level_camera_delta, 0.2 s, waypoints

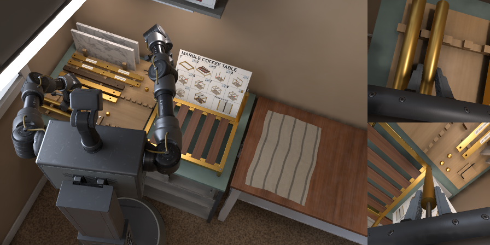R -23 1535 1175, 0 100 0, -61 0 79, 25. L -583 1817 1105, -40 90 15, 35 0 94, 25. Base. Camera 1849, 5 87 49, 100 -5 0

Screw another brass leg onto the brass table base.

R499500499500501500521 L500500500500500500475
